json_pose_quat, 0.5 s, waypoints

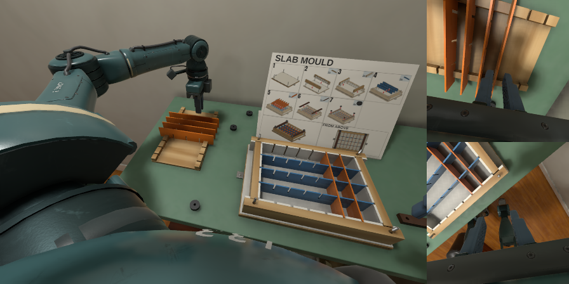R 391 -146 210, 0 0 -100, 0 -100 0, 41. L 487 452 90, 0 0 -100, 89 46 0, 17. Base. Head 40 46. Camera 91 52 485, 53 45 -72, 64 -77 0
{"right": {"position": [0.391, -0.146, 0.210], "rotation": [0.002, 1.000, 0.000, -0.002], "gripper": 0.041}, "left": {"position": [0.487, 0.452, 0.090], "rotation": [0.000, 0.521, 0.853, -0.002], "gripper": 0.017}, "base": [0.000, 0.000, 0.000], "head": [0.698, 0.801]}

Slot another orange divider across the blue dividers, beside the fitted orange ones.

{"right": {"rotation": [0.003, 1.000, 0.000, -0.002]}, "left": {"position": [0.487, 0.451, 0.046], "rotation": [0.000, 0.521, 0.854, -0.002]}}
